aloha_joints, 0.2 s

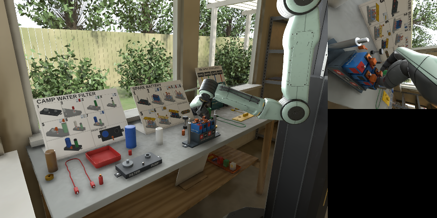R joints 37 -11 120 -51 -91 15, 225 -335 125, -59 -19 -78, 27 -96 3, 11, tips 19 35 149, 20 78 150, 8 52 87, -13 48 79. Torso joints 690. Base. Camera 813 566 481, -35 -89 -28, -93 36 -1
[0.646, -0.197, 2.097, -0.882, -1.586, 0.268, 0.10, 0.019, 0.035, 0.149, 0.020, 0.078, 0.150, 0.008, 0.052, 0.087, -0.013, 0.048, 0.079, 0.690, 0.000, 0.000, 0.000]

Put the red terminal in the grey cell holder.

[0.644, -0.190, 2.134, -0.880, -1.608, 0.230, 0.14, 0.019, 0.031, 0.149, 0.019, 0.082, 0.150, 0.008, 0.052, 0.090, -0.013, 0.048, 0.080, 0.690, 0.000, 0.000, 0.000]
